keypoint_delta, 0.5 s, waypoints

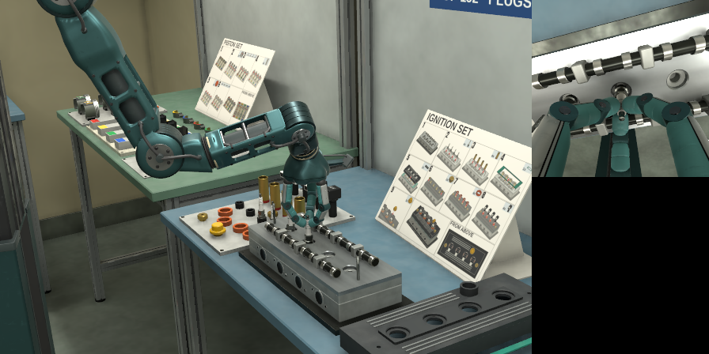R 54 601 1455, 0 100 0, -27 -1 -96, 5, tips 0 -10 150, 10 6 150, -10 6 151. Base. Camera 715, -2 33 95, 100 6 0

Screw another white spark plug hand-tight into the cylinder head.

R498499500513500487492501513t500499500i501500500m499500500 B500500500
